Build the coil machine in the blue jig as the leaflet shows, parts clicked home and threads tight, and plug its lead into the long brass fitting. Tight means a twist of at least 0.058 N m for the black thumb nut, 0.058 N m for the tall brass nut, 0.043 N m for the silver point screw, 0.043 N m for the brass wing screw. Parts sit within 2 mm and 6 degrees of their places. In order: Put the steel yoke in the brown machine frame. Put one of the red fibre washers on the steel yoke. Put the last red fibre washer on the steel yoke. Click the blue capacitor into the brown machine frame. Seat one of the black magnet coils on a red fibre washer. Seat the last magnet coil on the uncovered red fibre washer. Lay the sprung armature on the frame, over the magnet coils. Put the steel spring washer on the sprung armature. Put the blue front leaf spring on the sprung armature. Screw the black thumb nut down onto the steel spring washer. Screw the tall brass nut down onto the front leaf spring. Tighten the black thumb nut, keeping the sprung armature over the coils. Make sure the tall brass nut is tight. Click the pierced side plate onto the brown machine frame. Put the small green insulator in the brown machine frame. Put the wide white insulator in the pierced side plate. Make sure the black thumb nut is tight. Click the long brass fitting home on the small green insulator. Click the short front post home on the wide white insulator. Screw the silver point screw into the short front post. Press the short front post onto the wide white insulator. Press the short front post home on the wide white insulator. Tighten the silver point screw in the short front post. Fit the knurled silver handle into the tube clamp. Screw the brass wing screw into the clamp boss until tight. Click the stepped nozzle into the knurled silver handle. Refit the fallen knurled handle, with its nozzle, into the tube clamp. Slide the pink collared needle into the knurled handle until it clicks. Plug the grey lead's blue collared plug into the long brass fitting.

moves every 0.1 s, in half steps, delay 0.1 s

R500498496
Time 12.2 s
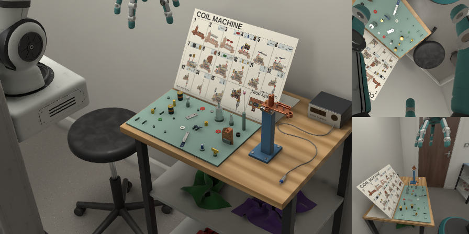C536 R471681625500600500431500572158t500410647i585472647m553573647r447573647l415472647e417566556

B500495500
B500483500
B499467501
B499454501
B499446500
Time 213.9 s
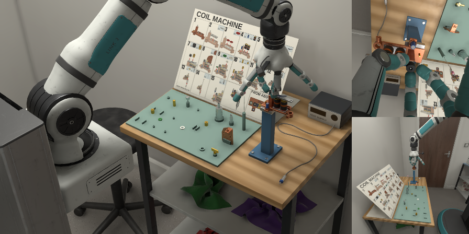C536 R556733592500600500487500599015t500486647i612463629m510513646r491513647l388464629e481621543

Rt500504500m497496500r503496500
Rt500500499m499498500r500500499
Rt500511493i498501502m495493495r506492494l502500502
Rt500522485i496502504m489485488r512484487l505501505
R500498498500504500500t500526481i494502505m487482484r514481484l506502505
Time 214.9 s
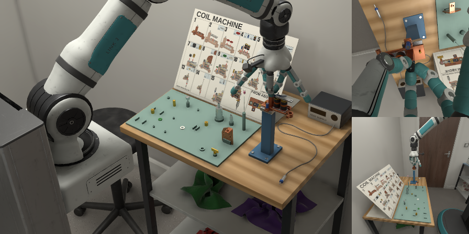C536 R556733592500600500538500593007t500490646i603467637m510508646r494510646l397467638e481621543

R498496500500590500500i493502504l503501502
R500496500500558500500i493502504l504501503
R500496498500522500500i493502504r511477482l502500501
Ri494502503m482484483
Ri495502502m481484483r510476482l499500499
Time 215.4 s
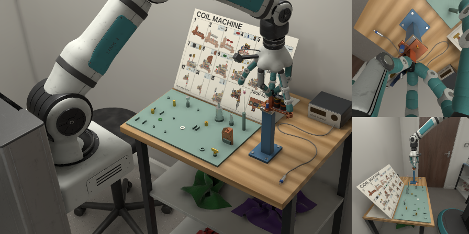C536 R556733592500600500579500561008t500489646i593470643m509508645r496512646l403468642e481621543

Rt500522484i497501501m486486487r510481486
Rt500509495i501500500m494495496r503492496l497499498
Rt500499500i503499499m501500500r500501500l498499499
Ri503499499
Rm500501500r500501500
Rt500500499r500501499
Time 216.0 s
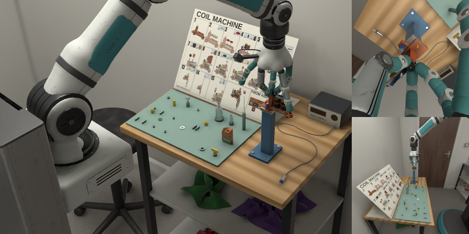C536 R556733592500600500579500562011t500487647i592470644m511509646r495512646l404469643e481621543

Rt500498499i502499499m500502499r498502499l498499499
Rt500498499m501502499r498502500
Rt500498499r499502500
Rt500499500i505498497m500501500r499501500l496499497
R498500498500496500500t500499501i511496492m499502501r498500501l491497493
R498500498500466500500t500499501i512496492r497499501l492498494
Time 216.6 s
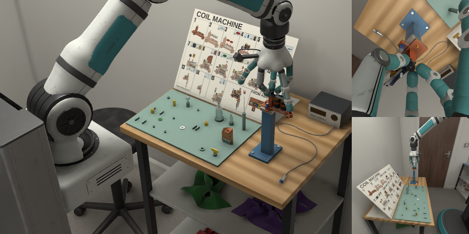C536 R556733592500600500579500562016t500484645i595469642m511511645r493515646l403468642e481621543

R498498498502430500500i512496491m499502501l487496490
R500498498502410500500i509497493
R500498498500406500500i506498495l492498494
R498498498500406500500l496499497
R498498498500410500500l496499496
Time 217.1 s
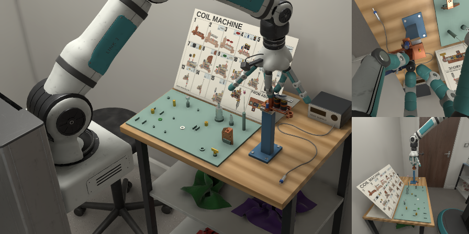C536 R556733592500600500530500595018t500483646i611464631m510514646r490514647l391465633e481621543

R500498498500440500500i501500499
R500498498
Rl496499496
Rt500499500
Rt500501500m499499500r500499500l497499497
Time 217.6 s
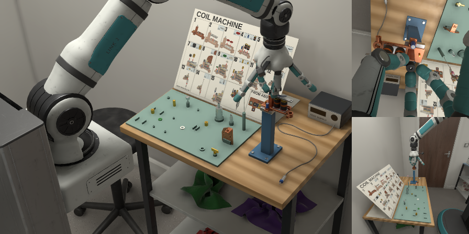C536 R556733592500600500486500599018t500483646i611464631m510514646r490514647l390465632e481621543

Rt500504500m497496500r503496500
hold
Rt500505500m497496500r503496500
Rt500505500
Rt500505497i501500499m497496497r503496497
Rt500516489i499500501m491488490r509487490l500499500
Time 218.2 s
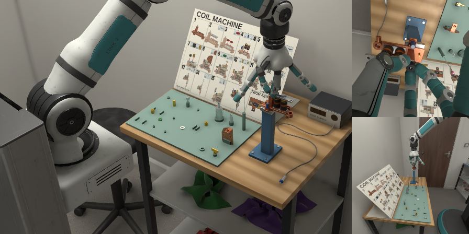C536 R556733592500600500487500599011t500487648i611464631m508511647r492511648l390465632e481621543

Rt500525480i496501503m486480483r515480482l503501502
R500498498500504498500t500528478i494502505m485479482r516478481l505502504
R500496498500534498500i493502505r516480481l506502505
R500496498502572500500t500524482i494502505m485481484r515481484l506502505
R498496498502594500500t500519487i494502504m487486488r512484488l506502505
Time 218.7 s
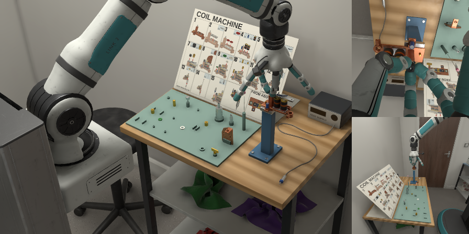C536 R556733592500600500513500599007t500489645i604466637m509508646r494510646l396466637e481621543

R498496498500598500500t500521485i494502504m484484486r512482486
R498496498500596500500t500524482m483482483r514480483
R500496498500592500500t500525481i494502503m482481482r515479482
R500496498500562500500i494502503
Ri494502503
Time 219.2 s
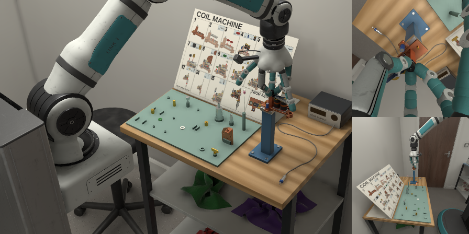C536 R556733592500600500580500560007t500489645i595469642m508509646r494510646l400468640e481621543

R500496498500504500500t500524482i494502503m483482483r514480483
Rt500518488i495502503m486487488r511484488l501500500
Rr510485488
Rt500514491i499500500m489490491r509488491
Rt500506497i501500499m495496497r504495497l497499498
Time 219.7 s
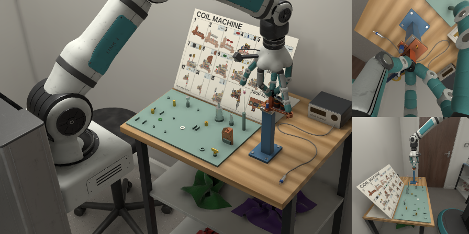C536 R556733592500600500581500558007t500489645i589471646m508509646r493510646l404469643e481621543

Rt500500499i502499499m501500500r501500500
Rr500501500
R498498498t500500499m500501499r500501499
Rt500500499m500501499r499501499
Rt500499499m501502499r499502499
Rm501502500
R500498498500496500500t500499500r499501500
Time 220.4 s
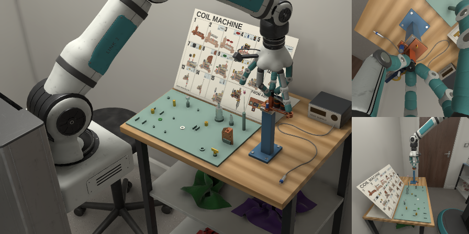C536 R556733592500600500581500558013t500486645i591470645m510511646r492512646l402468642e481621543

R500498498500464500500
R498498498500426500500i506498497r499501501l494498496
R498498498500406500500
R498498498500404500500
R500498498500404500500t500499501i510497493m500501501l495498496
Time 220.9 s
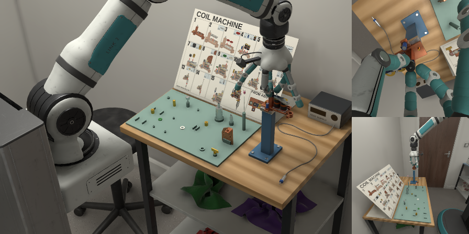C536 R556733592500600500540500592015t500485645i595469642m510512646r491513646l399467639e481621543

R500498498500406500500i511497492r499500500l495498496
R500498498500438500500t500498501i512496491m500501500
R502500498502476500500i508497493l496499497
Rl496499496
Rt500498501m500501500l496499496
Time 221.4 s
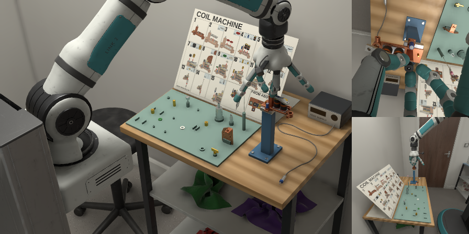C536 R555733592500600500486500599017t500484646i609464632m510513646r490513646l394465635e481621543

Rt500499501i504499497m499500500r501499500l494498494
Rt500503501m497497500r503496500
hold
Rt500504501r502498500
R504502500t500505500m497496500r500500499
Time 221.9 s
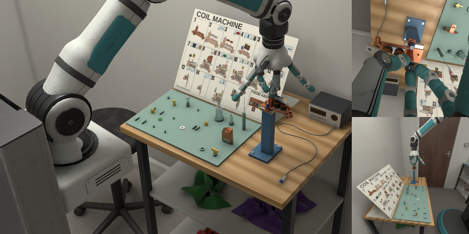C536 R555733592500600500486500599013t500486647i613463629m508511646r491513648l392465634e481621543

Rt500506500
Rt500507499m500501500
Rt500511493i498501502m495493494r507490494l496499497
Rt500521484i495502504m489485487r513482487l499500499
Rt500529475i494502505m484478480r517475480l503501502
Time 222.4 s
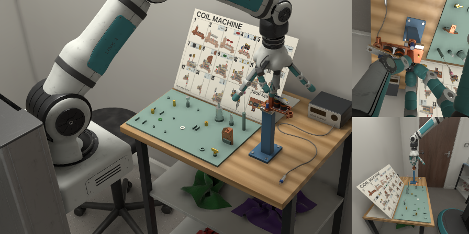C536 R555733592499600500486500599008t500490647i611464631m507509646r493512646l390464632e481621543

R504500500502504498500t500528477i494502505m484480482r515476481l506502505
R504500500500536498500t500527478i494502505r514477482l506502505
R504498502500574498500t500526479i494502505m482486485r513476482l506502505
R504498502502596500500i494502504m480489486r511474482l506502504
R502498502502600500500i494502504m479491487l505501503
